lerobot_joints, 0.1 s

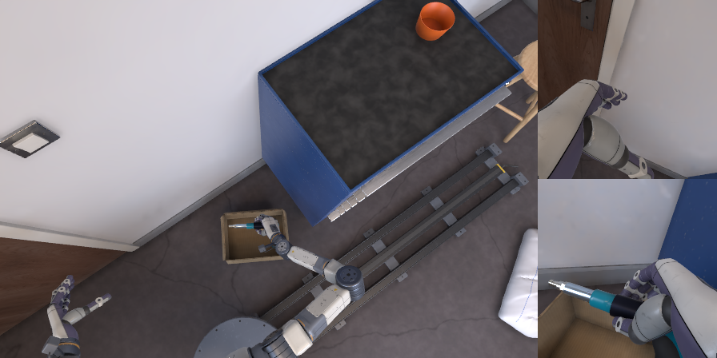R joints 1 76 -44 104 -22 -24 139, 487 -412 276, 39 37 -84, 85 -49 17, 25, tips 15 26 124, 20 67 126, 4 65 125, -12 61 122, -27 60 109. L joints 124 31 -61 89 80 -97 115, 526 71 980, 37 -70 -61, -83 -55 13, 96, tips 15 12 123, 21 -106 124, 4 -106 125, -13 -107 122, -28 -104 102. Torso joints 202. Base. Camera 304 -342 1924, 20 -14 -97, -58 -82 0
{"right_j1.pos": 0.8, "right_j2.pos": 76.3, "right_j3.pos": -43.5, "right_j4.pos": 104.0, "right_j5.pos": -22.3, "right_j6.pos": -23.6, "right_j7.pos": 138.7, "right_grip.pos": 26, "right_thumb_x.pos": 15.1, "right_thumb_y.pos": 25.6, "right_thumb_z.pos": 124.2, "right_index_x.pos": 19.8, "right_index_y.pos": 66.8, "right_index_z.pos": 125.6, "right_middle_x.pos": 4.0, "right_middle_y.pos": 64.8, "right_middle_z.pos": 125.3, "right_ring_x.pos": -12.1, "right_ring_y.pos": 60.9, "right_ring_z.pos": 122.3, "right_little_x.pos": -27.0, "right_little_y.pos": 60.4, "right_little_z.pos": 109.3, "left_j1.pos": 124.2, "left_j2.pos": 30.5, "left_j3.pos": -60.6, "left_j4.pos": 89.1, "left_j5.pos": 79.6, "left_j6.pos": -97.3, "left_j7.pos": 114.7, "left_grip.pos": 100, "left_thumb_x.pos": 15.0, "left_thumb_y.pos": 12.0, "left_thumb_z.pos": 123.1, "left_index_x.pos": 21.1, "left_index_y.pos": -105.6, "left_index_z.pos": 124.2, "left_middle_x.pos": 4.0, "left_middle_y.pos": -106.2, "left_middle_z.pos": 125.3, "left_ring_x.pos": -12.6, "left_ring_y.pos": -106.9, "left_ring_z.pos": 121.5, "left_little_x.pos": -28.2, "left_little_y.pos": -104.4, "left_little_z.pos": 102.2, "t1.pos": 202.3, "forward.pos": 0.0, "left.pos": 0.0, "turn_left.pos": 0.0}

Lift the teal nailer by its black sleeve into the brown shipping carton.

{"right_j1.pos": 2.0, "right_j2.pos": 75.6, "right_j3.pos": -44.7, "right_j4.pos": 103.2, "right_j5.pos": -20.8, "right_j6.pos": -23.2, "right_j7.pos": 136.7, "right_grip.pos": 11, "right_thumb_x.pos": 18.7, "right_thumb_y.pos": 56.7, "right_thumb_z.pos": 112.3, "right_index_x.pos": 19.7, "right_index_y.pos": 45.6, "right_index_z.pos": 117.9, "right_middle_x.pos": 4.6, "right_middle_y.pos": 56.1, "right_middle_z.pos": 121.7, "right_ring_x.pos": -12.6, "right_ring_y.pos": 59.6, "right_ring_z.pos": 121.8, "right_little_x.pos": -27.7, "right_little_y.pos": 60.6, "right_little_z.pos": 109.1, "left_j1.pos": 124.1, "left_j2.pos": 30.6, "left_j3.pos": -60.6, "left_j4.pos": 89.3, "left_j5.pos": 79.6, "left_j6.pos": -97.3, "left_j7.pos": 114.8, "left_grip.pos": 100, "left_thumb_x.pos": 15.0, "left_thumb_y.pos": 12.0, "left_thumb_z.pos": 123.1, "left_index_x.pos": 21.1, "left_index_y.pos": -105.6, "left_index_z.pos": 124.2, "left_middle_x.pos": 4.0, "left_middle_y.pos": -106.2, "left_middle_z.pos": 125.3, "left_ring_x.pos": -12.6, "left_ring_y.pos": -106.9, "left_ring_z.pos": 121.5, "left_little_x.pos": -28.2, "left_little_y.pos": -104.4, "left_little_z.pos": 102.2, "t1.pos": 202.5, "forward.pos": 0.0, "left.pos": -0.2, "turn_left.pos": 0.0}
